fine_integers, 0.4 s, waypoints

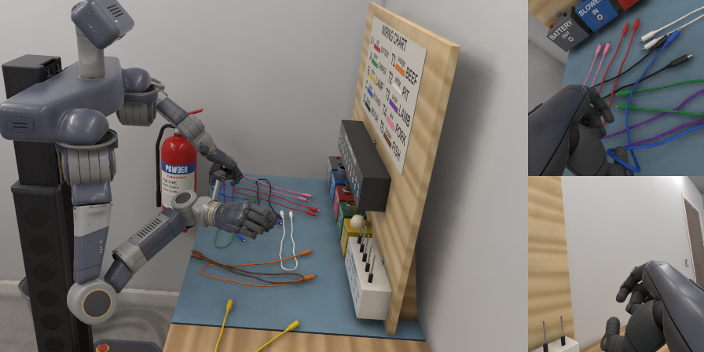R 505 -232 222, 94 -11 -34, 16 -71 69, 11, tips 17 29 106, 18 66 108, 6 43 74, -10 40 66, -21 39 60. L 348 292 61, 0 0 -100, -96 -28 0, 20, tips 17 -22 106, 17 -71 108, 6 -43 74, -10 -40 66, -22 -39 60. Base. Camera 451 -1199 786, 2 91 -41, 100 1 7
50506,-23214,22239,20797,7547,13914,1099,1720,2858,10640,1751,6570,10788,648,4344,7401,-962,4010,6623,-2136,3921,5986,34765,29249,6069,-25067,18897,27,2049,1690,-2189,10635,1666,-7142,10777,625,-4334,7416,-987,-3986,6637,-2156,-3873,5986,0,0,0

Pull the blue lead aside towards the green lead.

50501,-23306,22138,20756,7670,13978,1105,1760,2787,10650,1741,6476,10756,701,4361,7438,-966,4015,6659,-2107,3928,6010,35601,26460,11069,-24974,19083,81,2122,1689,-2230,10630,1640,-7142,10778,622,-4335,7426,-988,-3986,6647,-2111,-3883,5917,30,55,2
